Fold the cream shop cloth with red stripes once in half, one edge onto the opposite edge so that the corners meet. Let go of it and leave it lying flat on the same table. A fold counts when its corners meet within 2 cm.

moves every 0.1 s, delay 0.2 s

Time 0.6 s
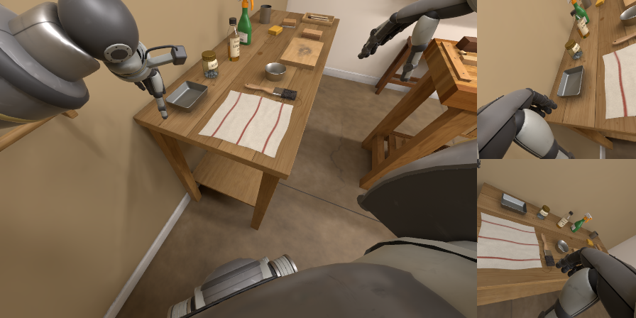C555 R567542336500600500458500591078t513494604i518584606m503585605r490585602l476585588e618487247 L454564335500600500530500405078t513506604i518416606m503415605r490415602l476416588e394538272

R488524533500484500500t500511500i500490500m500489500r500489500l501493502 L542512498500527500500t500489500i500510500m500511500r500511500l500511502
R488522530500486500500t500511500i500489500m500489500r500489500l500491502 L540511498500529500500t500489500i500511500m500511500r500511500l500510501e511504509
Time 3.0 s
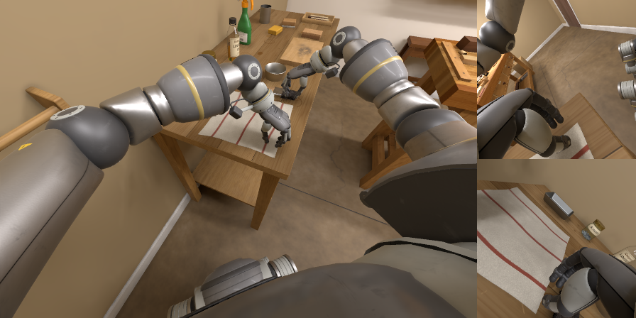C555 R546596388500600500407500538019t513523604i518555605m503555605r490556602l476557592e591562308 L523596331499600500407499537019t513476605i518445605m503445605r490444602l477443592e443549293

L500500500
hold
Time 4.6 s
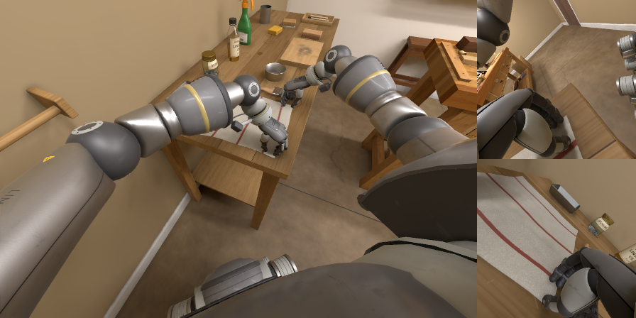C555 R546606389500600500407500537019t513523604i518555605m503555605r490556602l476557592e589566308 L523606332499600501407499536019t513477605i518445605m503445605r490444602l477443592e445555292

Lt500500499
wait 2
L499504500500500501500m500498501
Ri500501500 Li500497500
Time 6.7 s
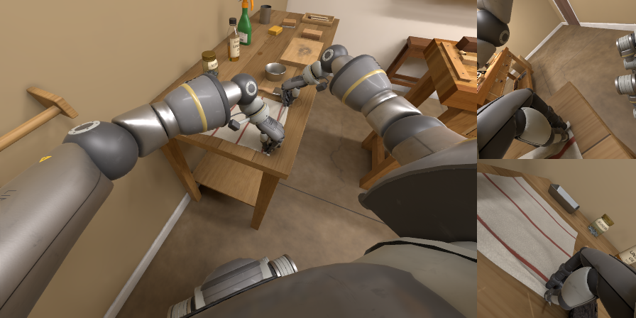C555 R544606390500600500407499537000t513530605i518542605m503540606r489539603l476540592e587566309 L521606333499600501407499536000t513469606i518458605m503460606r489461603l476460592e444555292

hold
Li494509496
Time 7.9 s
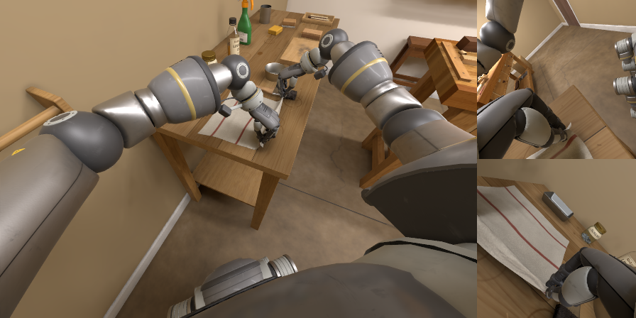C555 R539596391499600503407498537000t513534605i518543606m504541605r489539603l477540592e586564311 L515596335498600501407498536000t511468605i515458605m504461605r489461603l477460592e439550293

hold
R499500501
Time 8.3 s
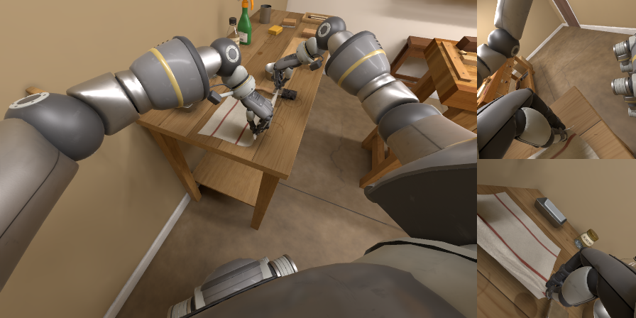C555 R534590393497600505407496537000t513534605i518543606m504541605r489539603l477540592e584562313 L511590336499600501407498536000t512467605i515458605m504461605r489461603l477460592e436544293

hold
L500501500
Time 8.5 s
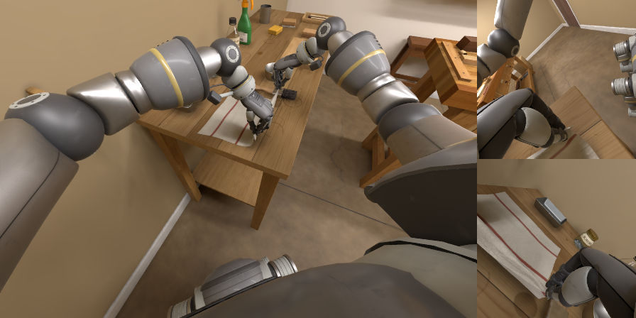C555 R534590393497600505407496537000t513534605i518543606m504541605r489539603l477540592e584562313 L511590336498600501407498536000t512467605i515458605m504461605r489461603l477460592e436544293

hold
L500501500
R500501500
hold
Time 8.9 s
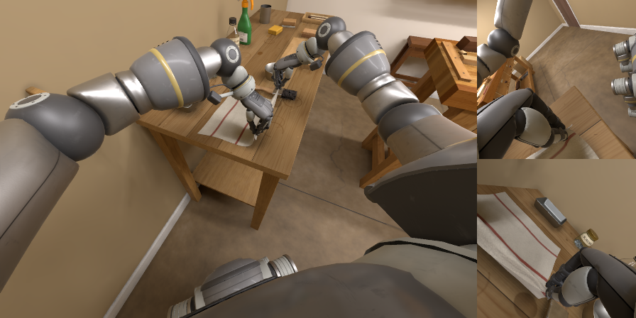C555 R534590393497600505407496537000t513534605i518543606m504541605r489539603l477540592e584562313 L511590336498600501407498536000t512467605i514458605m504461605r489461603l477460592e436544293

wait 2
Li502512495m500504498
hold
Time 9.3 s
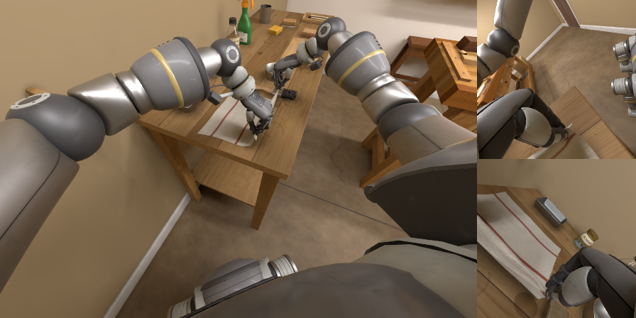C555 R534590393497600505407496537000t513534605i518543606m504541605r489539603l477540592e584563313 L511590336498600501407498536000t514467605i515458605m504462605r489461603l477460592e436544293

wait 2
Lt500482493
R498499501 L497499501
R490493504501500501500 L489493504
R480488508503500501500 L479487509
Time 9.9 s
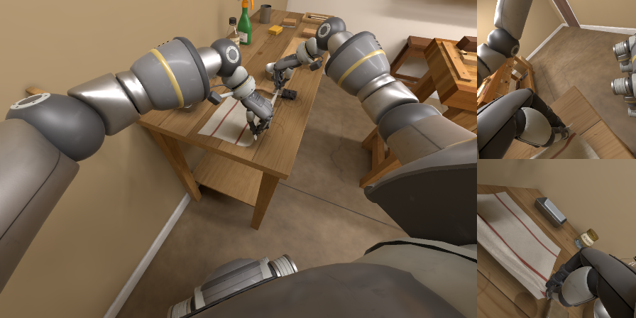C555 R534590393497600505407496537000t513534605i518543606m504541605r489539603l477540592e584563313 L511590336498600501407498536000t514467605i515457605m503462605r489461603l477460592e436544293

R470487512505500502500 L469486513500500501500
R463490515505500503500 L462490515
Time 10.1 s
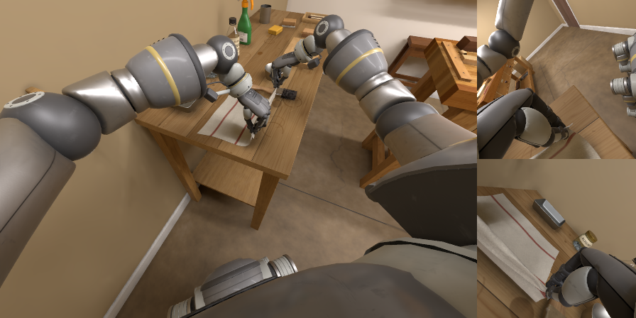C555 R531588394496600506407494537000t513534605i518543606m504541605r489539603l477540592e583562314 L508588338498600501407498537000t514466605i515457605m503462605r489461603l477460592e435543293

R461498516505501503500 L459498517
R460506516506501503500 L459507517e488499497
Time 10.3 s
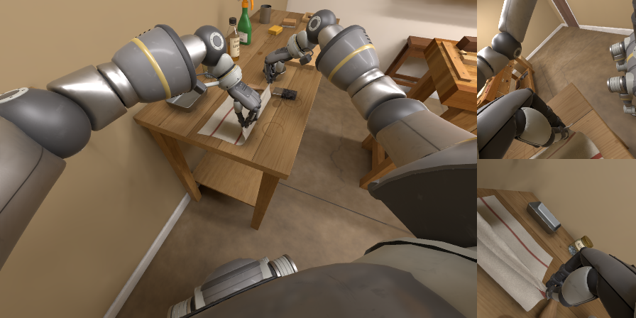C555 R524586397495599510407491537000t513534605i518543606m504541605r489539603l477540592e579562316 L501585341498600501407497537000t514466605i515457606m503462605r489461603l477460592e432542293

R462515515506500503500 L461516516501500501500e492502497
R465521513505500502500 L463521515e496506497
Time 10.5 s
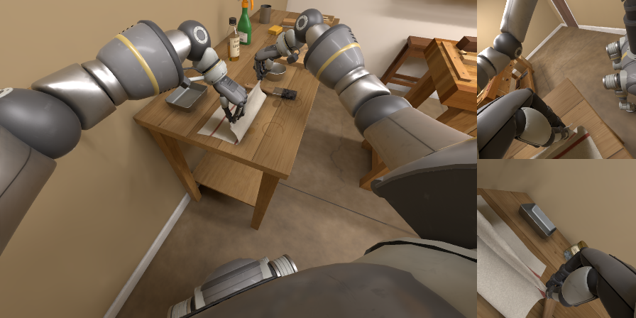C555 R516586401493599514408488537000t513534605i518543606m504541605r489539603l477540592e573562319 L492585344498600501407498537000t514466605i515457606m503462605r489461603l477460592e429541292

R470526512504501502500 L468527513e501511498
R474529510504501502500 L473530511e504512500
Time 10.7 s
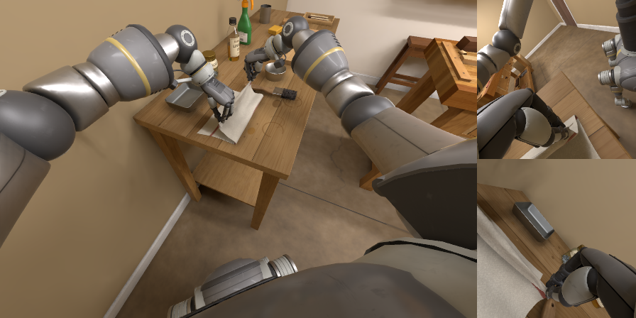C555 R507590404490598518408484536000t513534605i518543606m504541605r489539603l477540592e567564320 L484589348497600502407497537000t514466605i515457606m503462605r489461603l477460592e427542291

R480528508503500502500 L480528509e506511501
R486522506503500501500 L484522506500501501500
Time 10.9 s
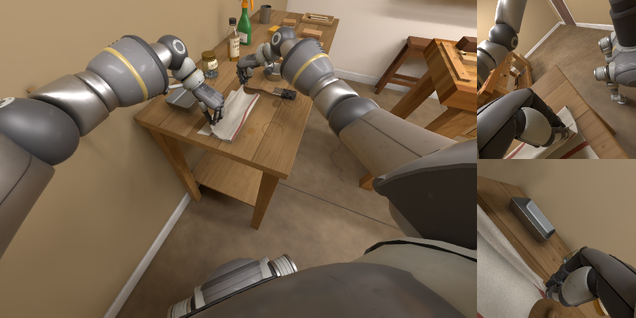C555 R501595407489597520409482537000t513534605i518543606m504541605r489539603l477540592e561565321 L477596351497600502407497537000t514466605i515457606m503462605r489461603l477460592e427544291

R491514504 L490516503
R495510502 L495510502
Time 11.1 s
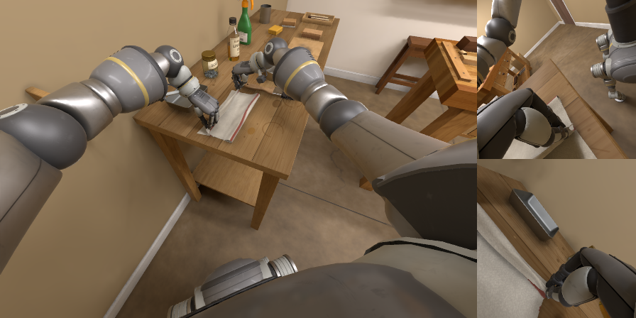C555 R497601408488597522409480536000t513534605i518543606m504541605r489539603l477540592e556567321 L473601352497600501407497537000t514466605i515457606m503462605r489461603l477460592e428546291

R498505501 L498505501
hold
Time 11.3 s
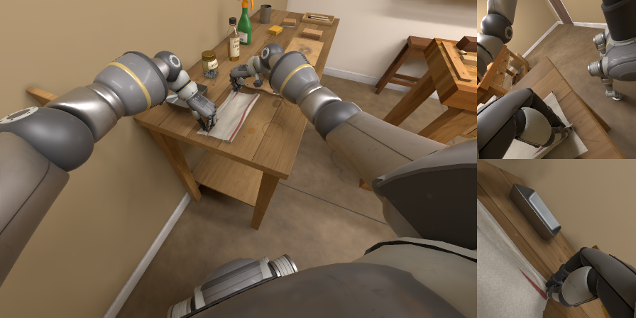C555 R495604409488596523409480536000t513534605i518543606m504541605r489539603l477540592e553567321 L471604353497600501407496537000t514466605i515457606m503462605r489461603l477460592e430548291

hold
hold
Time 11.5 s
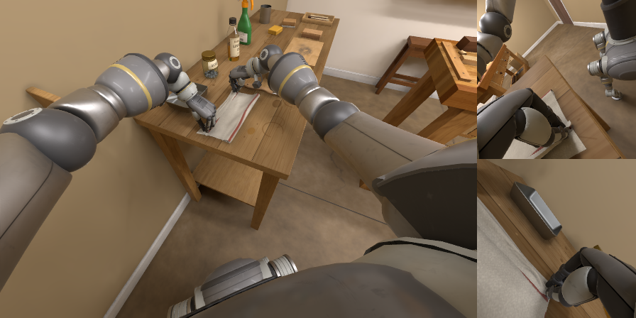C555 R495604409488596523409480536000t513534605i518543606m504541605r489539603l477540592e552567321 L471605353496600501407496538000t514466605i515457606m503462605r489461603l477460592e431548291

Rt501512495i499494497m500500499r500503500l499503501 Lt500487495i502509497m500500499r500497500l499497500
Rt500499499i500504500m500509501r499511501l498511501 Lt499500498i502498500m500490501r499488501l498487502
Rt500488500i500514500m500515501r499517500l499521501 Lt498512500i502486500m500484501r499483500l499483501
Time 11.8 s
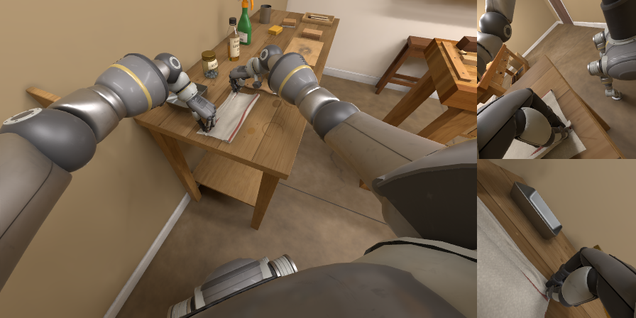C555 R495604409488596523409480536000t513534605i518543606m504541605r489539603l477540592e552568321 L471605353496600502407496537000t514466605i515457606m503462605r489461603l477460592e431548291

Rt500484500i499514500m500513500r500517500l500516500 Lt497514499i500484499m500484500r500483500l501483500
R500500500500500501500t500485500i499513499m500512500l501510499 Lt499514500i500484499r501489499
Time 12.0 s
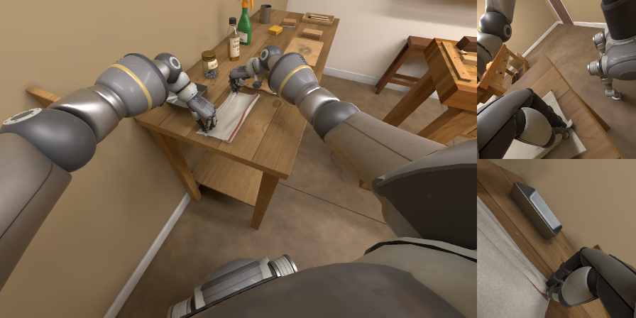C555 R495604409488596523409480536000t513534604i518546606m503546605r489544603l475546593e552568321 L471605353496600501407496537000t514468605i517457606m503457605r489455603l475454593e431548291

Rt500492500i500506499m500506500r501507499l502505499 Lt500507499i500491499m500492499r501493499l501495499
Rt500497500 Lt500502500i500497500l501497499
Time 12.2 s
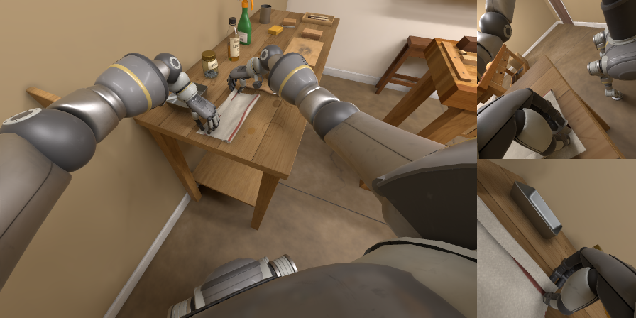C555 R495604409488596524409480536019t513524604i518556606m503555605r489556603l475558593e552568321 L470605353496600501407496537019t513477605i517446605m503446605r489444603l476443593e431548291

Lm500497500
hold
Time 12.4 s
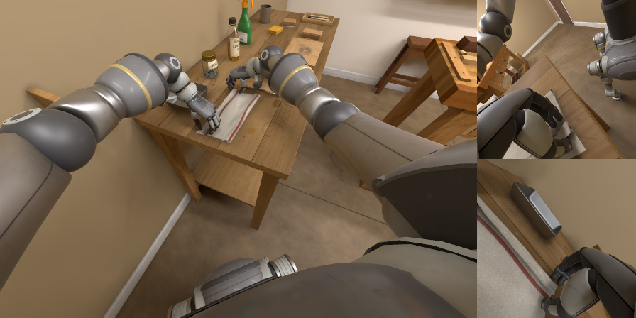C555 R495604409487596524409479536028t513519604i517559605m503559605r489559602l476560592e552568321 L470605353496600501407496537028t513481604i517440605m503442605r490441602l477440592e430548291

hold
R499499501 L499499501
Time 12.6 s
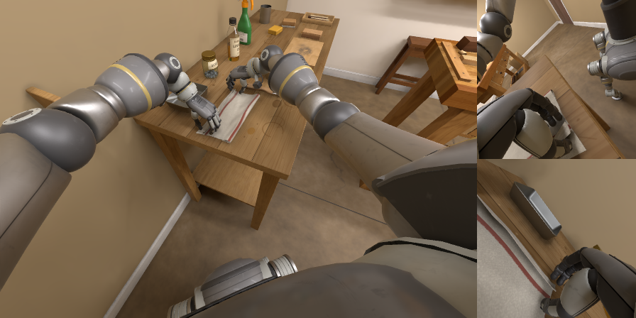C555 R495604409487596524409479536028t513519604i518560605m503559605r490560602l477561592e553568321 L470605353496600501407496537029t513481604i517440605m503440605r490440602l477439592e430548291

R498497501 L498498501
R495496502 L496498502
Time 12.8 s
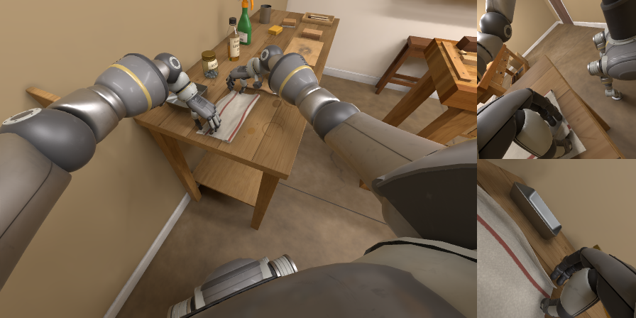C555 R495604409487596524409479536029t513519604i518560605m503559605r490560602l477562592e553568321 L470605353496600501407496537029t513481604i517440605m503440605r490440602l477439592e430548291

R493497503 L493499503
R491499504 L490499504
